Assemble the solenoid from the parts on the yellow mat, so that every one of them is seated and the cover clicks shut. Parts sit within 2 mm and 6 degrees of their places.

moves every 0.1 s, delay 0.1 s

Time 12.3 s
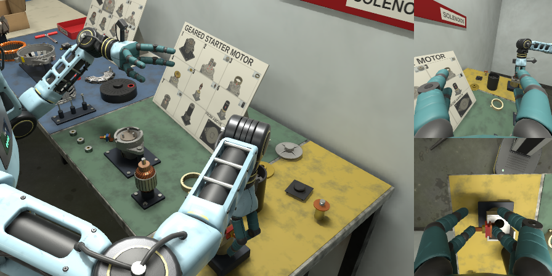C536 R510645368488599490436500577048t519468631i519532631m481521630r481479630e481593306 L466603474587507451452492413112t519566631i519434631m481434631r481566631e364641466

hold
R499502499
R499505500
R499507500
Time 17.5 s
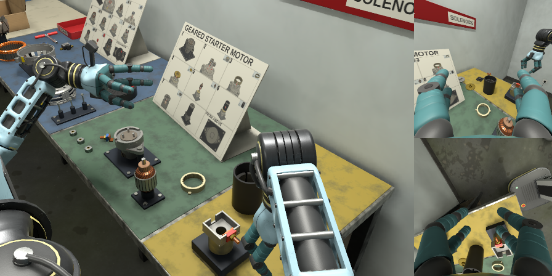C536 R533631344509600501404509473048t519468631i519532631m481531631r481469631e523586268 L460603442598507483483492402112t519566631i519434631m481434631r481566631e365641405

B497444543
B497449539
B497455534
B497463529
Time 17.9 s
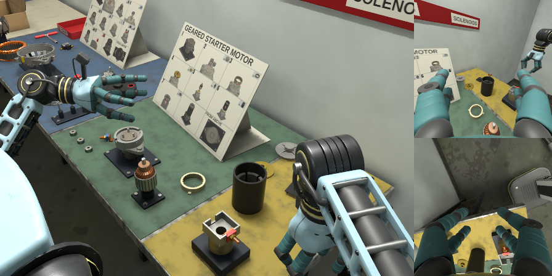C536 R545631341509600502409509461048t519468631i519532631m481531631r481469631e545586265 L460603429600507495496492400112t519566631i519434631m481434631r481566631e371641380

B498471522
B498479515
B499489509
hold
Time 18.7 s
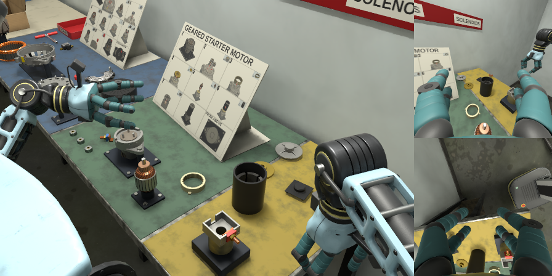C536 R551631341509600503411509455048t519468631i519532631m481531631r481469631e558586265 L460603424600507501502492400112t519566631i519434631m481434631r481566631e376641366

L495501507498499503500t500489500i500511500m500511500r500489500
L489504517495498506500t500488500i500512500m500512500r500488500
L483509526492497510500t500489500i500511500m500511500r500489500
L480514530489496513500t500489500i500511500m500511500r500489500
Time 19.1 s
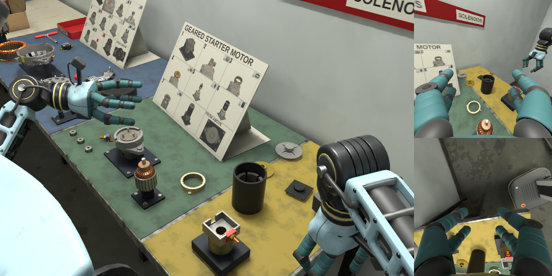C536 R551631341509600503411509455048t519468631i519532631m481531631r481469631e558586265 L458604427599512502504488401096t519556631i519443631m481443631r481557631e375640368

L479518534485493517500t500489500i500511500m500511500r500489500
L479521535483490521500t500489500i500511500m500511500r500489500
L479522536482487523500t500489500i500511500m500511500r500489500
L479522536482485524500t500489500i500511500m500511500r500489500e488474528
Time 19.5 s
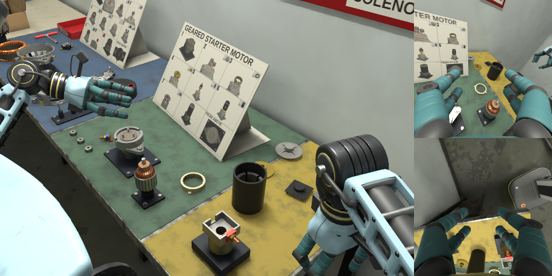C536 R551631341509600503411509455048t519468631i519532631m481531631r481469631e558586265 L451612440594534506517472406071t519543631i519455631m481455631r481545631e369634377

L479522535483482524500t500489500i500511500m500511500r500489500e491474527
L480522533484480524500t500490500i500511500m500511500r500489500e494475525
L480521532485478523500t500495500i500506500m500506500r500494500
L480521531487477522500t500496500i500505500m500505500r500495500
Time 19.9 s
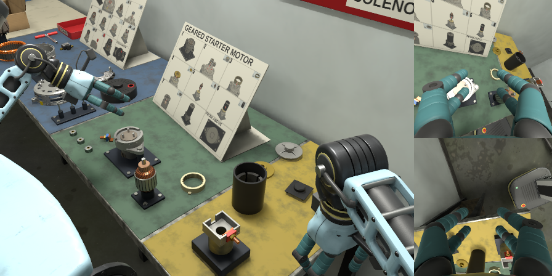C536 R551631341509600503411509455048t519468631i519532631m481531631r481469631e558586265 L443621453577562514546461420046t519530632i519468632m481468632r481532632e365624387

L480521531489476522500t500496499i500505499m500505499r500495499
L480522531490475521500t500489497i500516496m500516496r500484496
L479523531492473521500t500500499i500502500m500502500r500498500
L479524531495472520500t500503501e516490515
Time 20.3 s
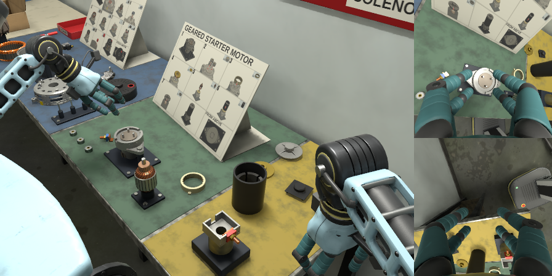C536 R551631341509600503411509455048t519468631i519532631m481531631r481469631e558586265 L435630465552583523577467445028t519522630i519477630m481477630r481523630e366616394

L478526530497472519500e519494513
L479528529499473518500e521497511
L481529526501475516500i500499500m500499500r500501500
L484529523502479513500
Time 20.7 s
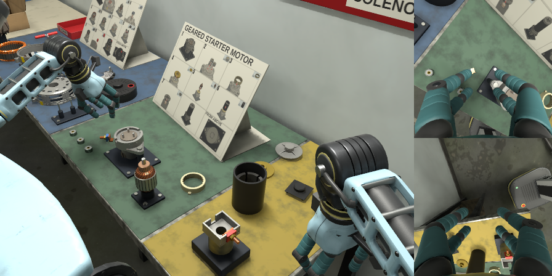C536 R551631341509600503411509455048t519468631i519532631m481531631r481469631e558586265 L426640477522593531596485477038t519527631i519473631m481473631r481527631e372613400

L488528517503483510500
L492527511503487508500
L496525504503491506500
L499522500503494504500
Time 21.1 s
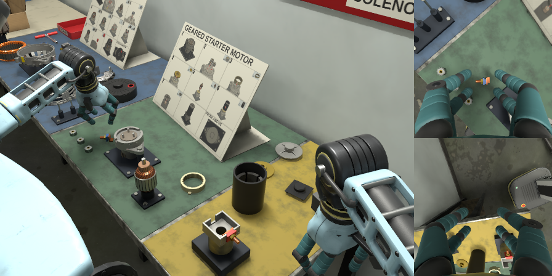C536 R551631341509600503411509455048t519468631i519532631m481531631r481469631e558586264 L421650484503593535600497498038t519527631i519473631m481473631r481527631e377613401

L501517498
L501511498
L501506499
L500504499500500500500
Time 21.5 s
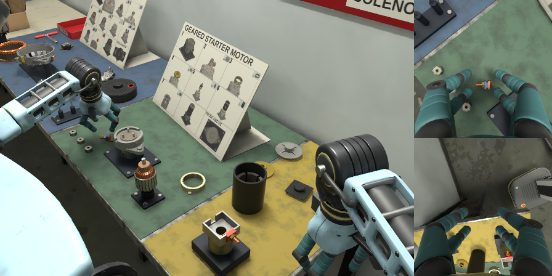C536 R551631341509600503411509455048t519468631i519532631m481531631r481469631e558586264 L421656484499593537600500502038t519527631i519473631m481473631r481527631e378615400

hold
hold
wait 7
L499498498
hold
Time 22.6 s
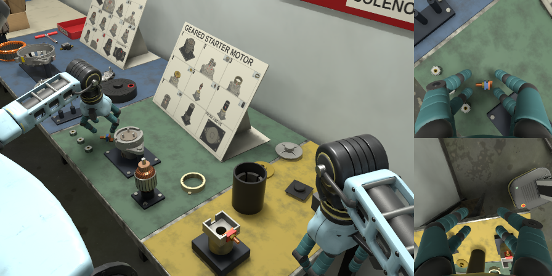C536 R551631341509600503411509455048t519468631i519532631m481531631r481469631e558586265 L421657484499593537600500502038t519527631i519473631m481473631r481527631e378615400

hold
hold
L499504500
L499509502
L499512502
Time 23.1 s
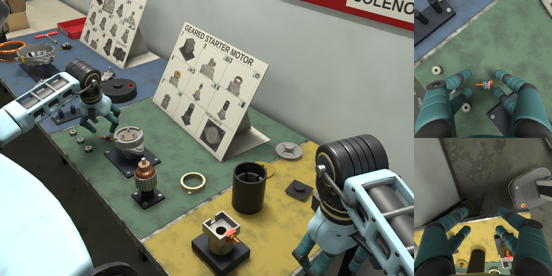C536 R551631341509600503411509455048t519468631i519532631m481531631r481469631e558586265 L421657484499593537600500502038t519527631i519473631m481473631r481527631e378615400

L499511502500499500500
L500510501
L500509501
L500507500
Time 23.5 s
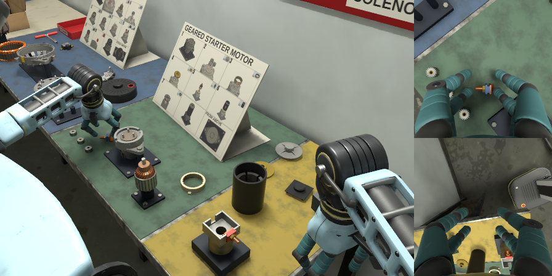C536 R551631341509600503411509455048t519468631i519532631m481531631r481469631e558586264 L420662485499593537600500503038t519527631i519473631m481473631r481527631e379616400

L499506500
hold
hold
hold
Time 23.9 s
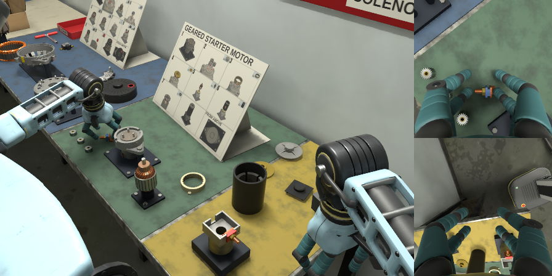C536 R551631341509600503411509455048t519468631i519532631m481531631r481469631e558586264 L420664485499593537600500503038t519527631i519473631m481473631r481527631e380616400

hold
Lm500509501r500491501
Lm500517496r500483496
Lm500517495r500483495
Lm500517495r500483495
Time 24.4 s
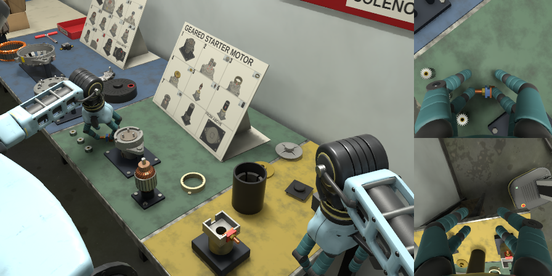C536 R551631341509600503411509455048t519468631i519532631m481531631r481469631e558586264 L420664485499593537600500503038t519527631i519473631m481478631r481522632e380616400

Lm500517494
hold
Lr500482494
hold
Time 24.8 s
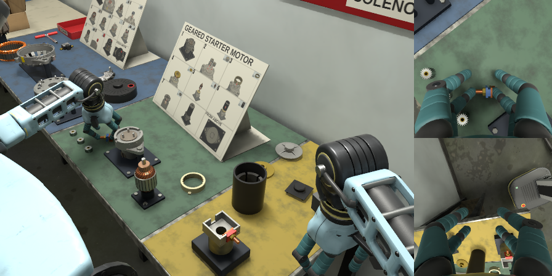C536 R551631341509600503411509455048t519468631i519532631m481531631r481469631e558586264 L420664485499593537600500503038t519527631i519473631m481480631r481523632e380616400

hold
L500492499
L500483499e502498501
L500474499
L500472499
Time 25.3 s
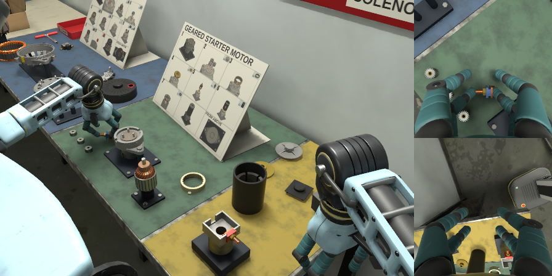C536 R551631341509600503411509455048t519468631i519532631m481531631r481469631e558586264 L420661485499593537600500503038t519527631i519473631m481480631r481522632e380616400

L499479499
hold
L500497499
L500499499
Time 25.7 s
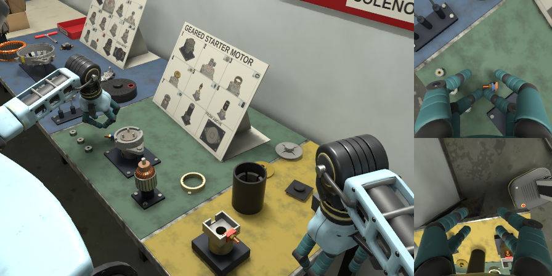C536 R551631341509600503411509455048t519468631i519532631m481531631r481469631e558586264 L420654485499593537600500503038t519527631i519473631m481493626r481507627e379614401

hold
Lm500489503r500510503
L502498499498500500500t500505500i500495500m500474505r500525504
L506496500494500500500
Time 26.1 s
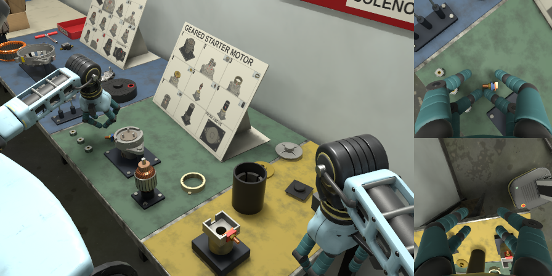C536 R551631341509600503411509455048t519468631i519532631m481531631r481469631e558586264 L420654485499593537600500503038t519527631i519473631m481489628r481511628e379614401

L509499500492500500500
L510504499491501500500
L507508499494501500500
L503508499m500499500
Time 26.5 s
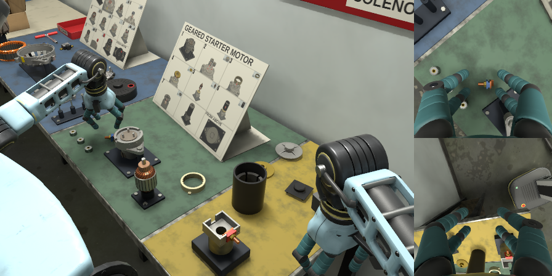C536 R551631341509600503411509455048t519468631i519532631m481531631r481469631e558586264 L424655485499596527600500502047t519532631i519469631m481468631r481531631e385612404

L500506498
L499503498
L499501499
hold
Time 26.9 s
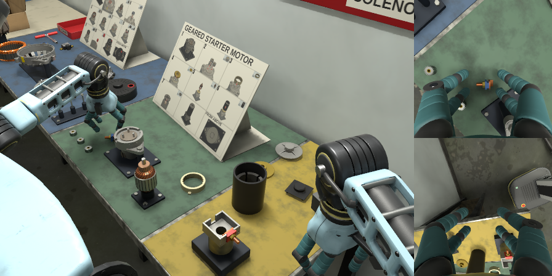C536 R551631341509600503411509455048t519468631i519532631m481531631r481469631e558586264 L424657485499596526600500502047t519532631i519468631m481468631r481532631e387612404

hold
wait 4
L500504499500499500500
L500509500500498500500
L500512500
